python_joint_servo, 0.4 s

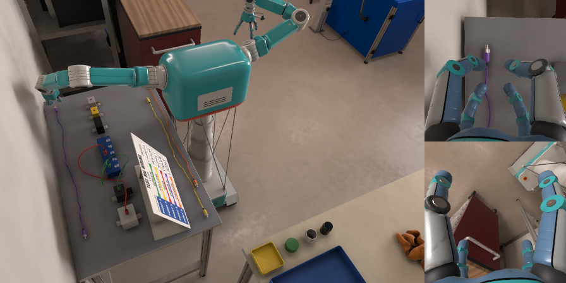R joints 69 108 -42 129 121 -98 -45, 283 -392 318, 0 0 -100, 0 100 0, 126, tips 0 -73 123, 72 0 123, 0 72 123, -72 0 123. L joints 42 114 -86 78 -23 37 -102, 325 745 131, 49 -1 -87, 62 -70 35, 38, tips 0 25 123, 26 0 123, 0 -26 123, -26 0 123. Torso joints 489. Base. Camera -1167 571 1419, 54 -30 -78, -42 -91 6
right.servo_j([1.209, 1.891, -0.735, 2.251, 2.107, -1.714, -0.793])
right.gripper.move(0.126)
right.move_thumb(0.000, -0.073, 0.123)
right.move_index(0.072, 0.000, 0.123)
right.move_middle(0.000, 0.072, 0.123)
right.move_ring(-0.072, 0.000, 0.123)
left.servo_j([0.731, 1.987, -1.508, 1.362, -0.406, 0.643, -1.783])
left.gripper.move(0.038)
left.move_thumb(0.000, 0.025, 0.123)
left.move_index(0.026, 0.000, 0.123)
left.move_middle(0.000, -0.026, 0.123)
left.move_ring(-0.026, 0.000, 0.123)
torso.move(0.489)
base.move(0.000, 0.000, 0.000)

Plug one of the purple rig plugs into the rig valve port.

left.servo_j([0.672, 1.875, -1.623, 1.283, 0.278, 0.501, -2.371])
